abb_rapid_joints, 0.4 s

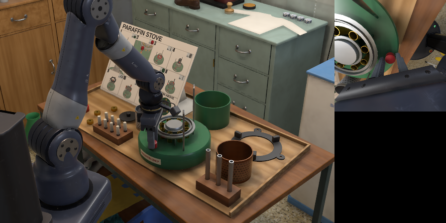R joints 28 28 112 0 40 55, 361 -158 94, 0 0 -100, -99 -12 0, 33. Torso joints 505. Base. Camera -803 -616 946, 81 28 -51, 32 -95 -2
MoveAbsJ [27.7,28.5,111.7,0.1,39.6,55.2], vmax, fine, tool0;
g_MoveTo 33.2;
Set_torso [505.0];
Set_base [0.0,0.0,0.0];

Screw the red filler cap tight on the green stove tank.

MoveAbsJ [27.6,28.6,111.7,0.1,39.7,2.4], vmax, fine, tool0;
Set_base [0.1,0.0,0.0];
